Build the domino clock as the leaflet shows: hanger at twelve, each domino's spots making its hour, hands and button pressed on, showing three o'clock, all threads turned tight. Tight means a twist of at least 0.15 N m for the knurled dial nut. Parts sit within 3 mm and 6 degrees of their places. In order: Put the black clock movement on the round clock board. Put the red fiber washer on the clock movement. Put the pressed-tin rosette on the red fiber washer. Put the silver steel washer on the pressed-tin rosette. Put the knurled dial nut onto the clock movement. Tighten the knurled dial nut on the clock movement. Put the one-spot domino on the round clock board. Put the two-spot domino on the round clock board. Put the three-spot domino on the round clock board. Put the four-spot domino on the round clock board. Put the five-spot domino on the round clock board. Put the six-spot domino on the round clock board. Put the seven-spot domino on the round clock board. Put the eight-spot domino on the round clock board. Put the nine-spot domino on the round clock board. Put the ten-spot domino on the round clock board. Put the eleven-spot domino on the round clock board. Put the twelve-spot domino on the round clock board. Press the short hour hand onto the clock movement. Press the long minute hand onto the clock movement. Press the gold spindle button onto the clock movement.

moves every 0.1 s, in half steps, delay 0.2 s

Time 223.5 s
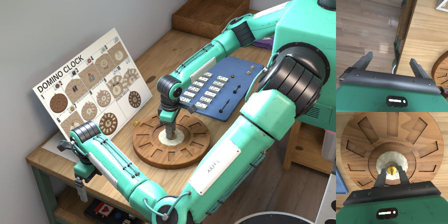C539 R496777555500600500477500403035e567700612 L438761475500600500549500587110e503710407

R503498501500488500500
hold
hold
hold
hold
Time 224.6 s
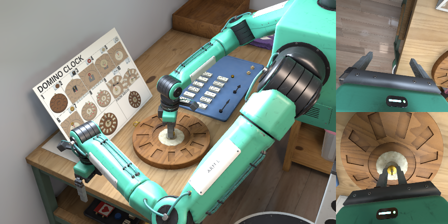C539 R496777555500600500482500402026e566699613 L438761475500600500549500587110e503710407

R504500500500614500500
R504500500500608500500
R504500500500582500500
R504500500499556498500
R504500500499542498500
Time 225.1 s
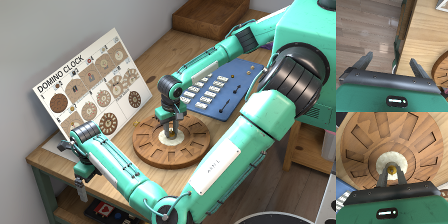C539 R496777556499600500410499456026e571706610 L438761475500600500549500587110e503710407

R504500500500538500500
R504500500502536499500
R504500500501542497500
R504500500499568498500
R504502500500596500500
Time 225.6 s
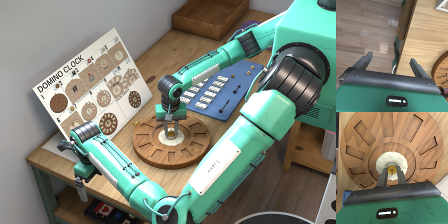C539 R497777556500600500400500493026e573710608 L438761475500600500549500587110e503710407

R504502500500610500500
R504502500499614498500
R504502500499614498500
R504502500499612498500
R504500500497614499500e518530461
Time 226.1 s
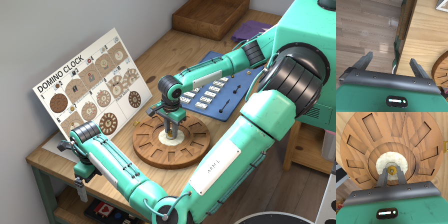C539 R497777556500600501433499574026e578718601 L438761475500600500549500587110e503710407

R503500498498614501500
R503500498500612500500
R502500499500614500500
R503500501498614501500
R503500501498614501500
